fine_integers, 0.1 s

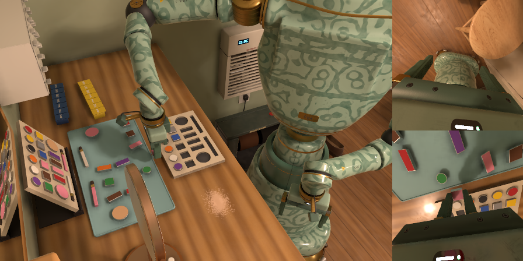R 394 -400 854, 0 0 -100, -76 -65 0, 25. L 346 59 686, 0 0 -100, 0 -100 0, 110. Base. Camera 1029 -32 1651, -67 -25 -70, -36 93 1
39374,-39962,85365,28547,-13038,55,2544,34590,5942,68634,-31407,-8,33,11000,0,0,0

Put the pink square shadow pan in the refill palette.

35415,-37608,85033,28642,-12796,-109,2332,34579,5935,68646,-31406,-7,15,11000,-1,-3,-1
